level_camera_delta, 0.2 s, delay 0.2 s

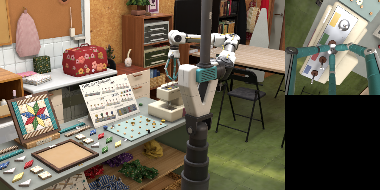R 217 673 2350, 0 100 0, -72 0 69, 16, tips 0 -14 198, 12 7 199, -14 7 199. Base. Camera 1717, 0 32 95, 100 -1 0

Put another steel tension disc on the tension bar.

R500511500500500500485t500504499i492496497m507496498 B500500500
